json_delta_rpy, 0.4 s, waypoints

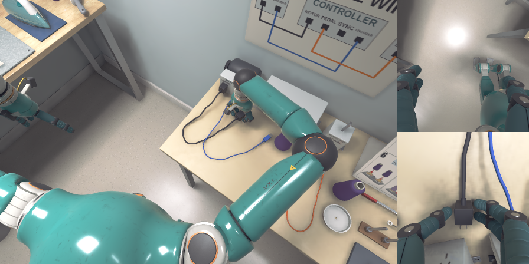R 585 -253 27, 4 -4 -100, 58 82 -1, 34, tips 0 -26 145, 12 25 146, -12 25 146. L 304 318 247, 0 0 -100, 0 -100 0, 126, tips 0 75 145, 12 -74 147, -12 -74 147. Base. Camera 127 -234 807, 40 15 -90, 24 -97 -6

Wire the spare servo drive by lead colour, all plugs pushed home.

{"right": {"position": {"x": 0.3, "y": 0.0, "z": 0.3}, "rotation": {"roll": 0.1, "pitch": -0.1, "yaw": 0.0}, "grip": 0.20, "thumb": {"thumb_x": 0.0, "thumb_y": 4.6, "thumb_z": 0.3}, "index": {"index_x": 0.0, "index_y": -4.3, "index_z": 0.2}, "middle": {"middle_x": 0.0, "middle_y": -4.3, "middle_z": 0.2}}}
